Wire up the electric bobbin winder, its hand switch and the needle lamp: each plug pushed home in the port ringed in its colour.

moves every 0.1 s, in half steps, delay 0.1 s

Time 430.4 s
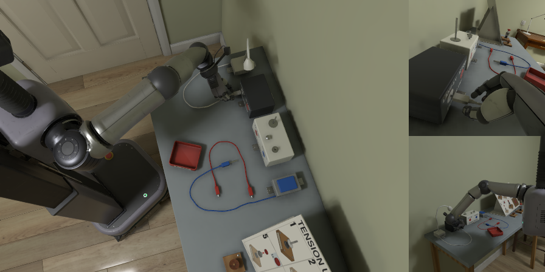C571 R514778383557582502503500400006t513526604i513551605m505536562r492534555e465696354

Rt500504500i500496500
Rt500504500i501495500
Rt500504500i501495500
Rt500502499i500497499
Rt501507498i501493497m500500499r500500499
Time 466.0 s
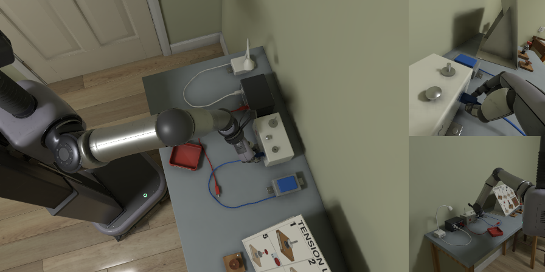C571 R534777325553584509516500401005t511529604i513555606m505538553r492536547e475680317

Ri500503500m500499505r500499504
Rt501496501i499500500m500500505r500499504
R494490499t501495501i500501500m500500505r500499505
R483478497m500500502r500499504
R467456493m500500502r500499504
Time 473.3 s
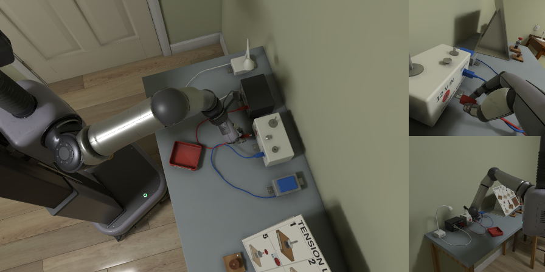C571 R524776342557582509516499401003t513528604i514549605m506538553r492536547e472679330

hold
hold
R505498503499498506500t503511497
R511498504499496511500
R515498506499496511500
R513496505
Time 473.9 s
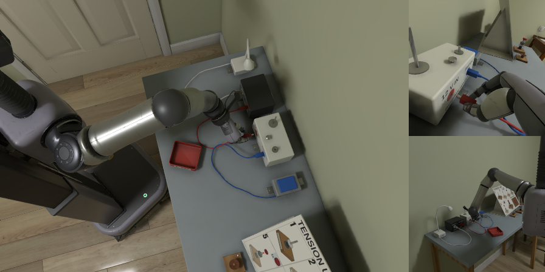C571 R525777342554583510519500402003t515528605i514549606m506538553r492536547e473680329

R509498505
R507498504
R508498502
R508498502
hold
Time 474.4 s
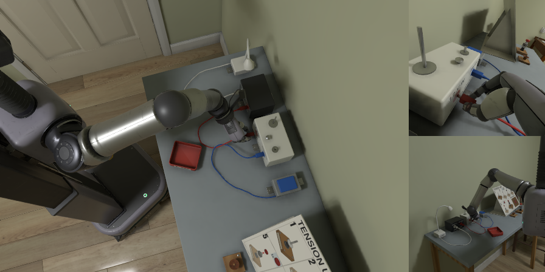C571 R527777343553584510519500402003t514528605i514549606m506538553r492536547e473680329

hold
R503498502
hold
hold
hold
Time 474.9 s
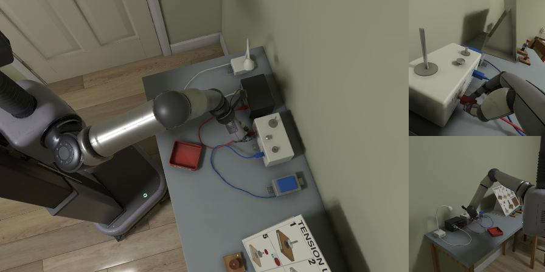C571 R528777343552584510519500402003t513528604i514549606m506538553r492536547e473681329

R503498504t504519493i503481492m500499501r500500501
R504498505500502500500t505530485i505471484
R508500507500506500500t506535480i508467479
R509500509500510500500i508467479r500500499
R512500511500514500500m500501499
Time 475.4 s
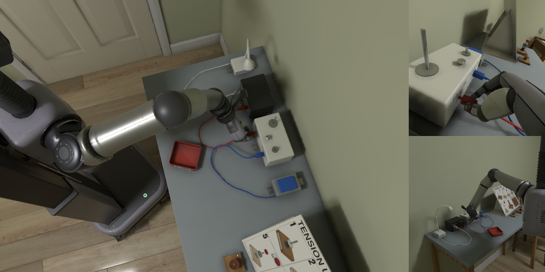C571 R528777344552585509518500402000t512530604i513548605m506537554r492536548e473681329

R514498512500516500500i508466478
R516498511501516498500i508466479
R518500512501516498500
R518502512500516500500
R518500512500514500500t509532482i508465478
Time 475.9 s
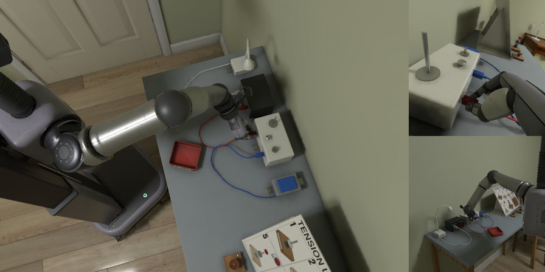C571 R530777344553585504508500400000t511531603i513549606m506538553r492536547e474684331

hold
R515500511501504498500
hold
hold
Rt513530483
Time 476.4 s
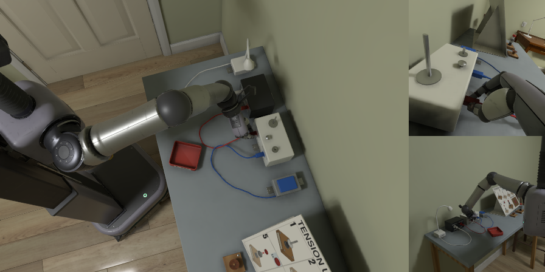C571 R531777345553585500501500400000t509533603i513550606m506538553r492536547e474686332

hold
R509500505501494498500
R502500501501484498500
R497500498501478498500
R492500498501478498500
R492500498500482500500
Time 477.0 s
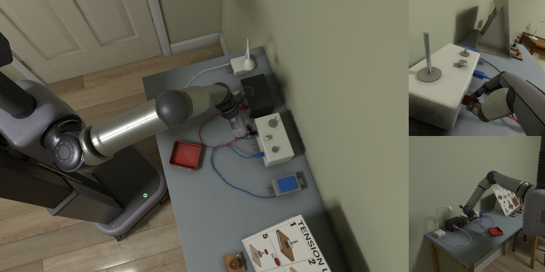C571 R530777345553585505508500400000t511532603i513550606m506538553r492536547e474684331

hold
hold
Ri509464477
hold
hold
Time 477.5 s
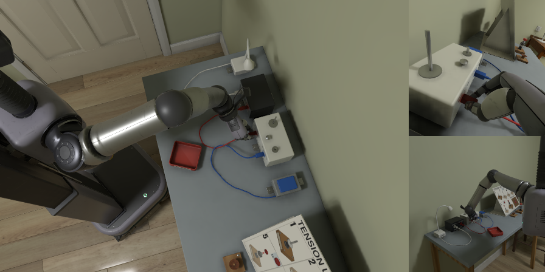C571 R530777344553585508515500401000t514531603i513550606m506538553r492536547e473682330

Rt504517493i504479491
Rt499500500i501500500
Rt500499500i500501500
Rt500498500i499503500
Rt500497499i499503499
Rt500494500i499505499m500500502r500499502
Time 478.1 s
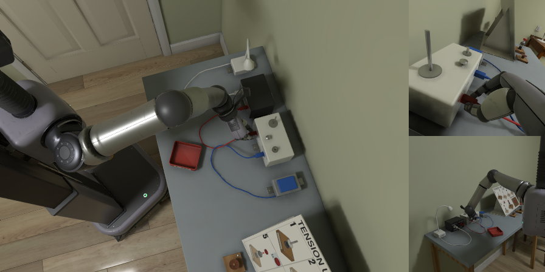C571 R530777344553585508515500401004t513529604i513553606m506538553r492536547e473682330

Ri500504499m500497504r500499504
Rt500496501i500502500m500499504r500498505
R494490499t499496501i500502500m500500506r500499505
R486480497m499500505r500499504
R472462493t500498500r500500503
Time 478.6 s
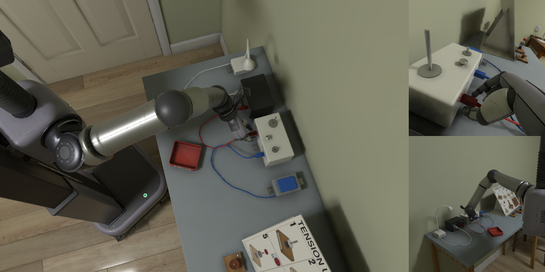C571 R529777344552585508515500401012t513522604i512557605m506537557r492534552e473682330

R459446491m500500502
R446430486t500492500i500507500m500500502
R432418483t500490500i500510500
R420410478i500508500
R414408477
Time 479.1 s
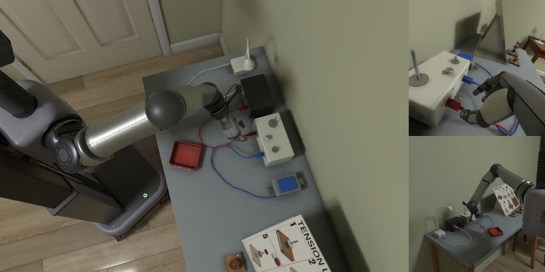C571 R521766342553585508515500401023t512515604i512564605m505536562r492534555e470671325

R426424481
R452452487
hold
hold
hold
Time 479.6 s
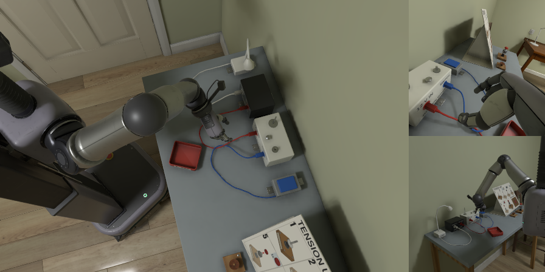C571 R509753339553585508515500401029t512511604i512568605m505536562r492534555e462660317

hold
hold
R497498501
hold
hold
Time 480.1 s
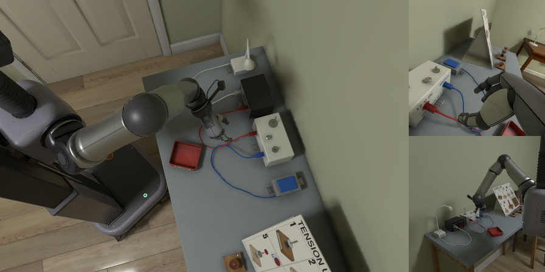C571 R509753339552585508515500401029t512511604i512568605m505536562r492534555e462659317

hold
hold
hold
hold
hold
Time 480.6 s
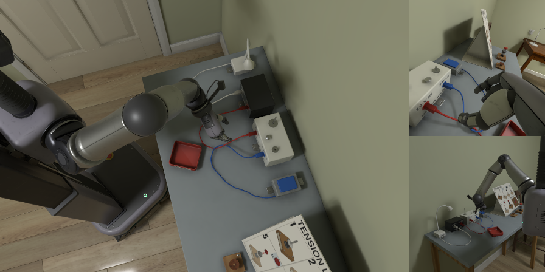C571 R509753339552585508514500401029t512511604i512568605m505536562r492534555e462659317

done
